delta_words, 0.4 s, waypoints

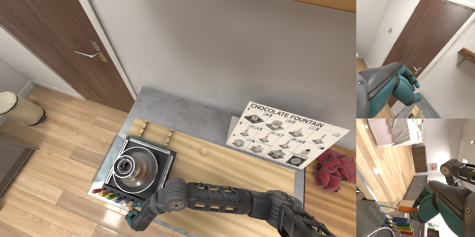R -171 650 -108, -72 67 19, -33 -8 -94, 3, tips 16 33 125, 16 57 125, 7 45 65, -10 42 57. L -490 402 -59, 77 34 53, 57 0 -82, 14, tips 15 -32 124, 21 -61 125, 4 -61 125, -13 -61 122. Base. Head 0 68. Camera 869, 0 93 37, 100 0 0

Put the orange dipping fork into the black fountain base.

R left 2 down 2 away 1 tipaway 2 cw 1 tipright 3 close 3t501506499i501493498m500500500r500500500 L right 0 open 1t500500500i500500500 B500500500
